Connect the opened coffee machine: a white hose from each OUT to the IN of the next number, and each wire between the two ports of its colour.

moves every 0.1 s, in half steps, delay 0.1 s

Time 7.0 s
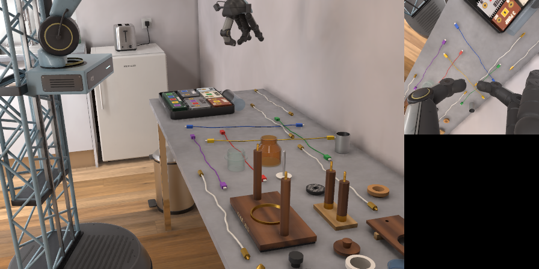C520 R531565682500600500567500575020t500477658i530623659m500521660r470623659e435436659

R516502452500508500500 B496500517
R515500454500508500500 B497500516
R514498456500508500500 B497500515
R514500460500508500500 B497500514
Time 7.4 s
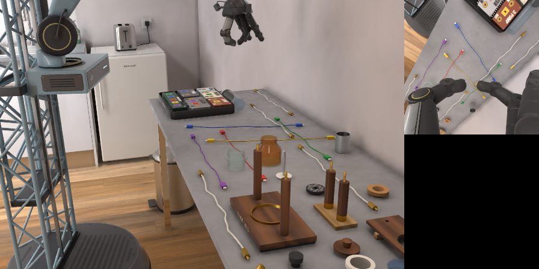C520 R532565681500600500567500574020t500477658i530623659m500521660r470623659e435437660

R512500461500506500500 B497500513
R510498465500504500500 B498500512
R512500466498504499500 B498500510
R510500469498506499500 B498500509
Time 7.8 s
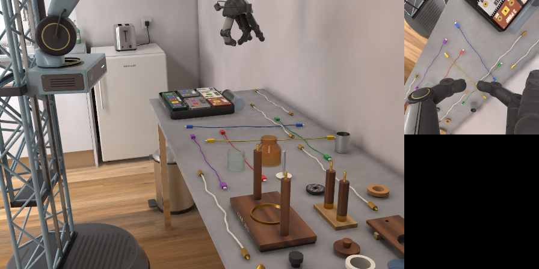C520 R532565679499600500568500574020t500477658i530623659m500521660r470623659e434437660

R508500473 B498500508
R507500477500504500500 B499500507
R506500478500504500500 B499500506
R505500480 B499500505
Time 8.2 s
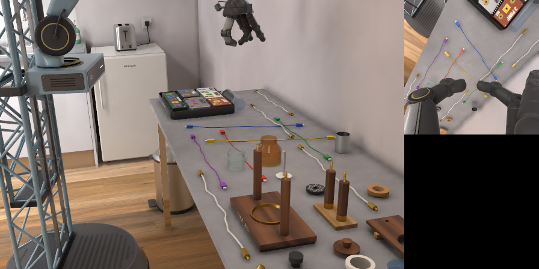C520 R532565678500600499569501573020t500477658i530623659m500521660r470623659e434437660

R502500486500502500500
R503500488 B499500502
R499500506500500500500
R493500519500498500500 B500500502
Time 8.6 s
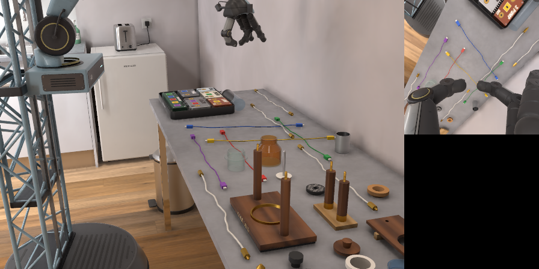C520 R532565677500600499569501573020t500477658i530623659m500521660r470623659e434437660

R493500514 B501500503
R496500498 B502500505
R497500488 B503500507
R496498485500502500500 B504500510
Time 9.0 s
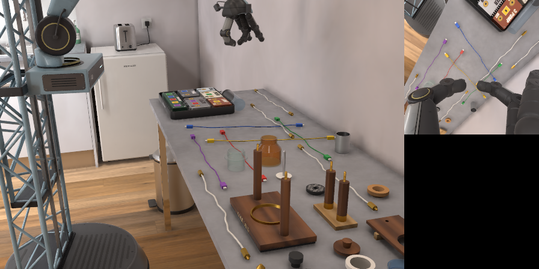C520 R531565680500600499567501574020t500477658i530623659m500521660r470623659e433437661

R497500483500504500500 B504500512
R497500479 B504500514
R493500472500504500500 B505500516
R493498468500506500500 B505500518
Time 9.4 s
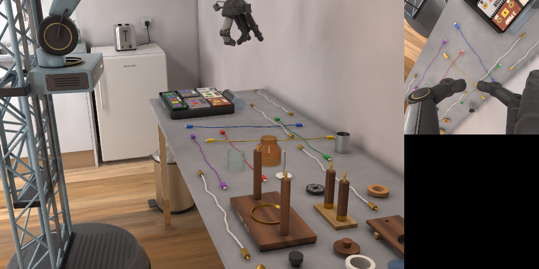C520 R531565683500600499566501575020t500477658i530623659m500521660r470623659e434437663

R496500463500506500500 B506500519
R497500456500506500500 B506500520
R496500454500508500500 B507500522
R496500452500508500500 B507500523
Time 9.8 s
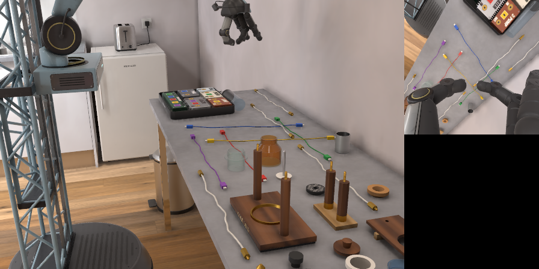C520 R530565684500600500565500576020t500477658i530623659m500521660r470623659e434435664

R496500449500508500500 B508500524
R497500445500508500500 B508500524
R497500441500510500500 B508500525
R497500441500510500500 B507500525
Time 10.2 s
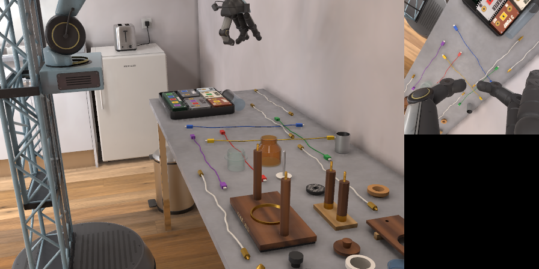C520 R530565686500600500565500576020t500477658i530623659m500521660r470623659e434434666

R495498440500510500500 B508500526
R498498439500510500500 B508500526
R498500439500510500500 B508500525
R498500439499510502500 B507500524
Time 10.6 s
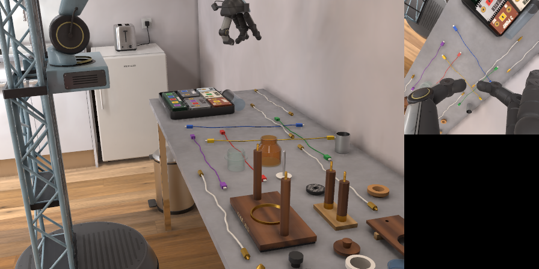C520 R530565686500600500565500576020t500477658i530623659m500521660r470623659e434433668

R498498439500510500500 B507500523
R500500440498510499500 B507500523
R499502442498508499500 B507500522
R499500446500508500500 B506500521
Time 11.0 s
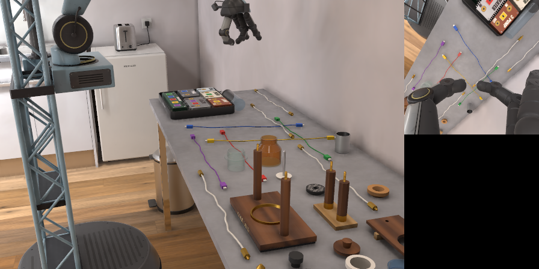C520 R530565686500600500565500576020t500477658i530623659m500521660r470623659e435432669

R500500449500508500500 B506500519
R501498452500508500500 B506500517
R502500454499508502500 B505500515
R501500456499508502500 B504500513
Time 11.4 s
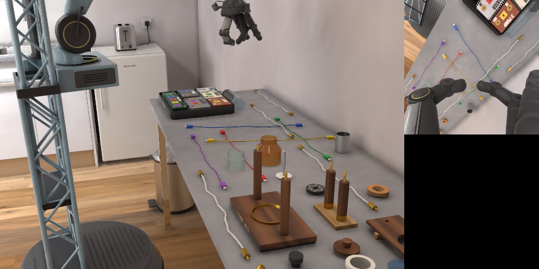C520 R531565685500600500565500576020t500477658i530623659m500521660r470623659e435431671

R499500460500506500500 B503500511
R500498467500504500500 B503500509
R501500474500504500500 B502500508
R503500479498504499500 B502500505
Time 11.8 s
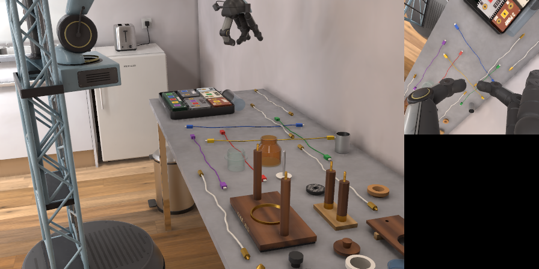C520 R531565682500600500566500575020t500477658i530623659m500521660r470623659e436431671

R501500483498504499500 B501500503
R502500486
R502500487500502500500
R501500489
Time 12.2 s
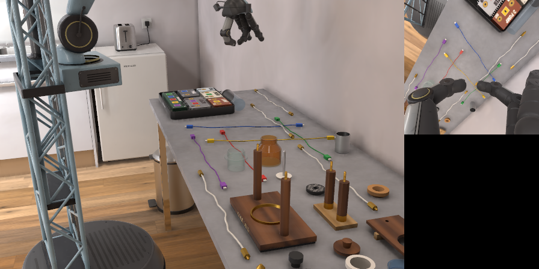C520 R531565681500600499567500574020t500477658i530623659m500521660r470623659e436431671

hold
hold
hold
R506514516504502502500
R515532534506504505500
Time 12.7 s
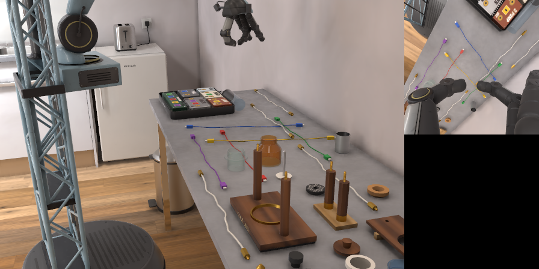C520 R531565680500600500567500574020t500477658i530623659m500521660r470623659e436431671

R525558559511506510500
R532574577516506512500
R537586589521508512500
R541592595521508512500
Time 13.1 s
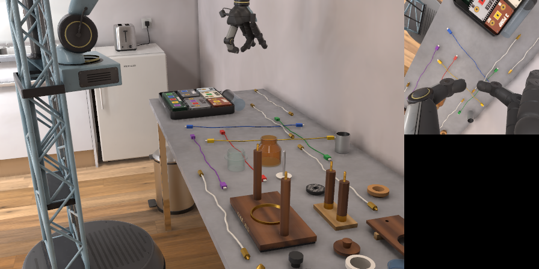C520 R536575690494600507570499571020t500477658i530623659m500521660r470623659e448437674

R542594598521510512500
R541594599523510511500
R540594597523510511500
R541594595524508509500
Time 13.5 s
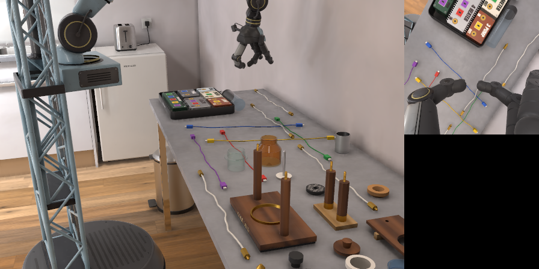C520 R544594711486597521575497566020t500477658i530623659m500521660r470623659e468452678

R540596597524508509500
R539596599524508509500
R540596597524508509500
R540594597524508509500e572614508
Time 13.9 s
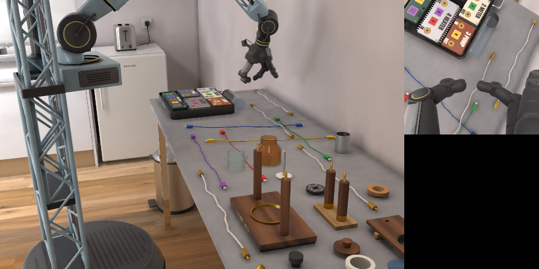C520 R552613731479591536579493561020t500477658i530623659m500521660r470623659e486471680

R539590594525508508500e563614508
R536584588523508507500
R528564567518508504500
R519544544513506502500
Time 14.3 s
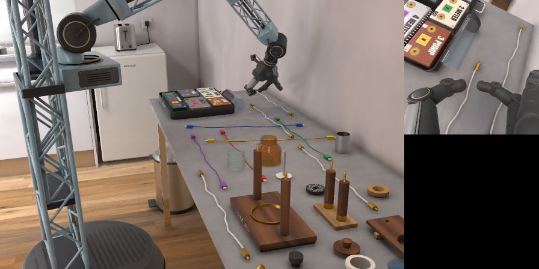C520 R560632750475582551582490556020t500477658i530623659m500521660r470623659e499495683

R509522527509504500500
R507514514
R505506507
hold
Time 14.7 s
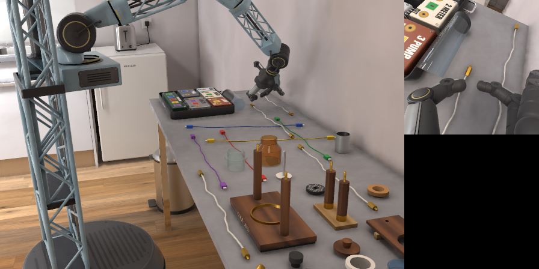C520 R562639757475579557584488553020t500477658i530623659m500521660r470623659e503505683

hold
R498500499502500501500
hold
hold
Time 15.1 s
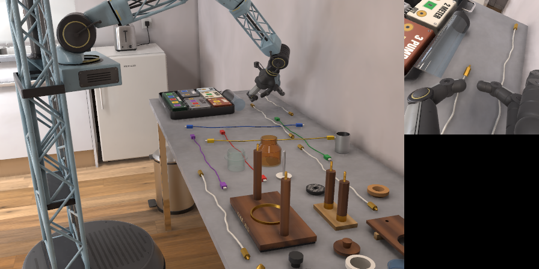C520 R563639757475578557584488553020t500477658i530623659m500521660r470623659e503505683

R486508502
R473518505
R473528505
R483530503498500499500
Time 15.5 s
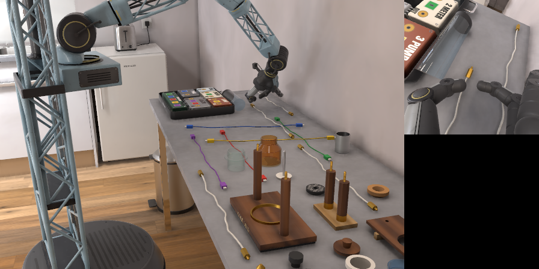C520 R560640758475578557584488553020t500477658i530623659m500521660r470623659e503505683

R491522500
hold
hold
hold
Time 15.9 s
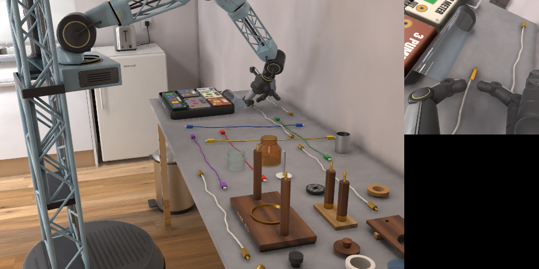C520 R558644758475579557584488553019t500478657i530623659m500521660r470623659e503507683

R496504503
R495506502503500499500t500498501
R494510504
R495514502
R500500500500500500500t500497501
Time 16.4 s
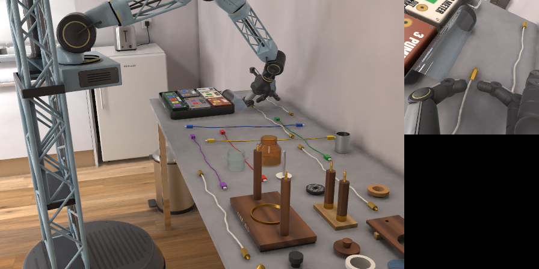C520 R558645758475578557583488554019t500479657i530623659m500521660r470623659e504507683

hold
Rt500496501
Rt500497501
hold
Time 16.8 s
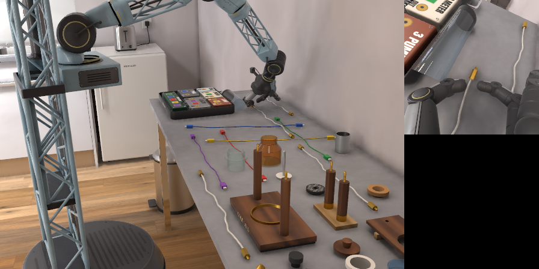C520 R558645758475578557583488554020t500478658i530623659m500521660r470623659e504508683

hold
Rt500499501i500502498r500502498
Rt500504500m500496500
Rt500505500m500495500
hold
Rt500504500m500495500
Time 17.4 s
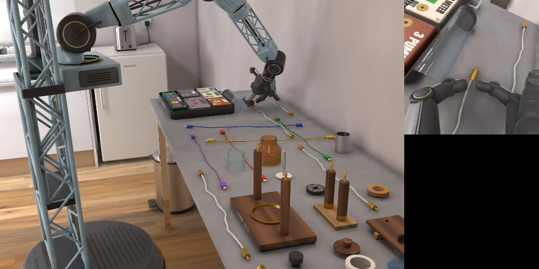C520 R558645758475578557583488554013t500481658i530622660m500517660r470622660e504507683

Rt500503500m500495500
Rt500503500m500495500
Rt500504500m500495500
Rt500504500m500495500
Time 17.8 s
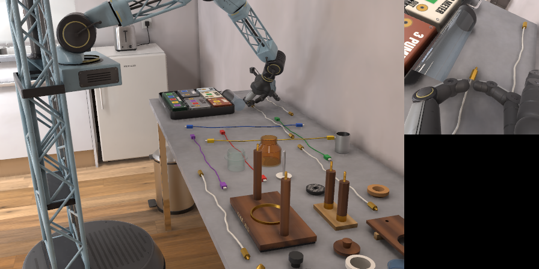C520 R558645758475578557583488554004t500484658i530622660m500512660r470622660e504507683

Rt500504500m500495500
Rt500504500m500497500
Rt500502500m500499500
Rt500502498i500501499m500496498r500501499
Ri500499501r500499501
Ri500498502r500498502
Ri500498502r500498502
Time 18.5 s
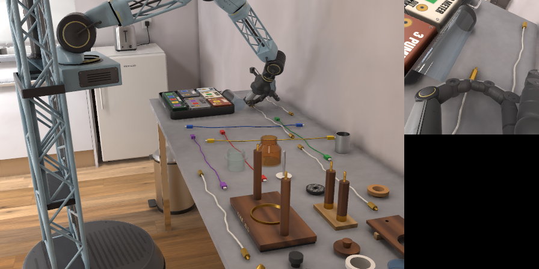C520 R558645758475578557583488554000t500488658i530620661m500507660r470620661e504507683

Rt500502499i500497502r500497502
R500494500
R500488500
R500480500t500501499
R498472499i500504497m500497498r500504497
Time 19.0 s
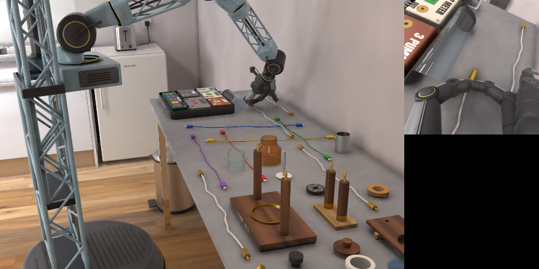C520 R558644758475578557584488554000t500488658i530613667m500507660r470613667e503506683

R500462500
R500454500m500498499
R500460500m500498499
R500468500
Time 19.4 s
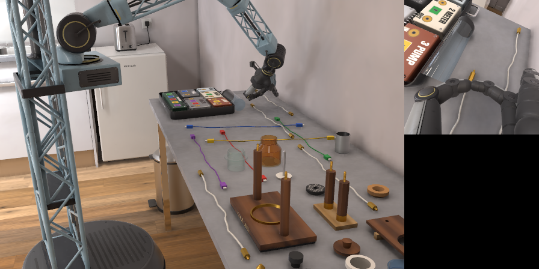C520 R558637758475578557584488554000t500487658i530614666m500507660r470614666e502501682

R500482500
Rt500501499
hold
hold
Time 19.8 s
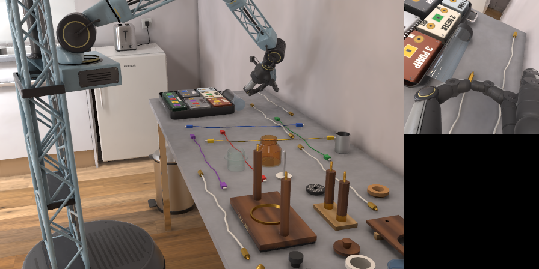C520 R558632758475578557584488554000t500487658i530615666m500507660r470615666e501498682

Rt500501499i500503498m500499499r500503498
Rt500497500i500505496m500504500r500505496
Rt500492500i500505496m500511500r500505496
Rt500489501i500506495m500513500r500506495
Rt500492500i500506495r500506495
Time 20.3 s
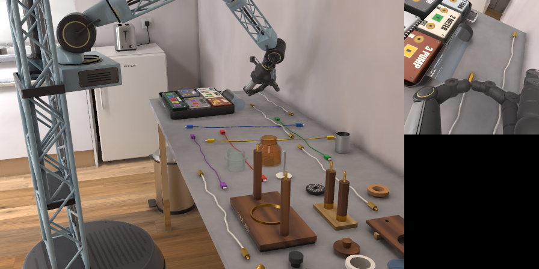C520 R558632758475578557583488554003t500485657i530619662m500511660r470619662e501498682

hold
Ri500503497r500503497
hold
R500492500
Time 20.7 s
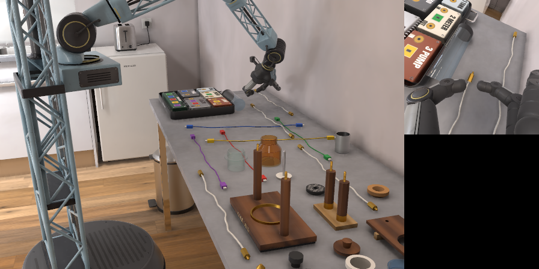C520 R558632758475578557583488554020t500477657i530623659m500521660r470623659e501498682

R500474500i500504497r500504497
R500456500
R498448499i500502498r500502498
R500460500
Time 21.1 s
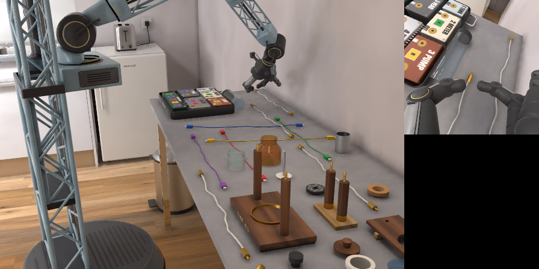C520 R558626758475578557584487554021t500477657i530625657m500521660r470625657e499495681

R502498501
R504540500
R502576501
R499584502e521556508
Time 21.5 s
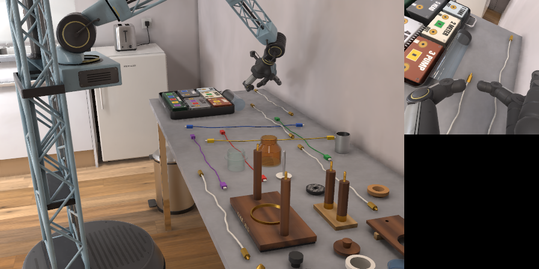C520 R558628758475578557583488554021t500476657i530625657m500521660r470625657e499494681

R495570502e515546510
R497546501t500501500
R498528499
R498518499
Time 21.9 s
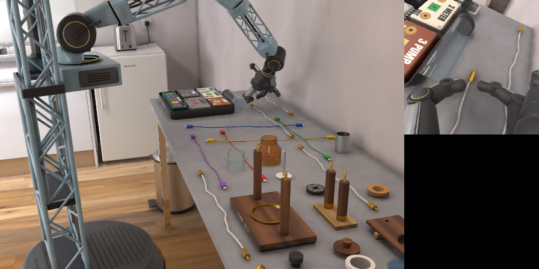C520 R558641759474578557583488554021t500477657i530625657m500521660r470625657e503504683

hold
Rt500500501
hold
Rt500499501
R498502499
R498506499500502500500
R498508499
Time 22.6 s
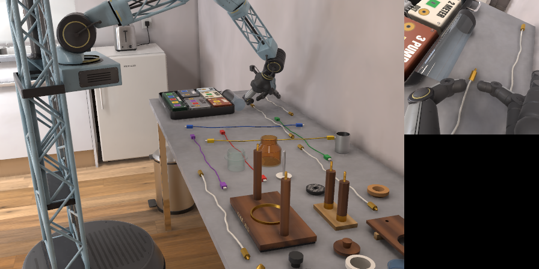C520 R558643758475578557583488554020t500478658i530625657m500521660r470625657e503506683

R497512501
R497512501t500498501
R497514501
R497496501
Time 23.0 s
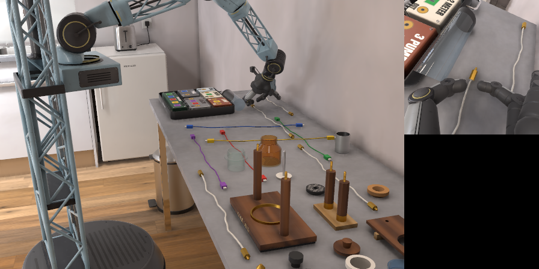C520 R558644758474578557584488554019t500478657i530625657m500521660r470625657e504507683

Rt500497501
hold
hold
hold
